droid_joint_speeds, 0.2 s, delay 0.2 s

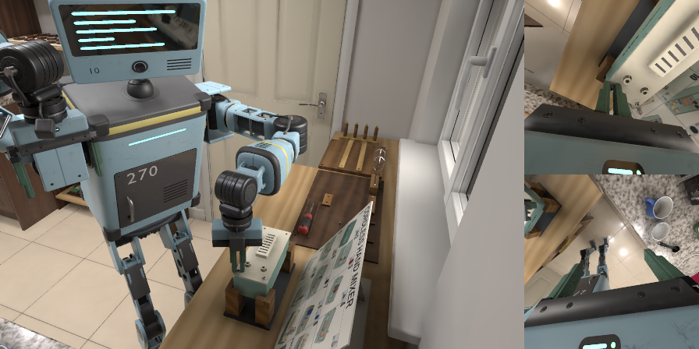R joints 10 138 34 112 143 -90 39, 328 -281 417, 0 0 -100, 0 -100 0, 110. L joints 109 11 -92 84 -89 85 -146, 497 -10 150, 7 -5 -100, 63 78 1, 8. Torso joints 484. Base. Camera 990 -383 760, -64 58 -50, 66 75 2

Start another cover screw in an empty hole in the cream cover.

[0.00, 0.00, 0.00, 0.00, 0.00, 0.00, 0.00, 0.00, 0.00, -0.01, 0.00, -0.01, 0.00, 0.00, -0.02, 1.00, 0.000, 0.000, 0.000, 0.00]
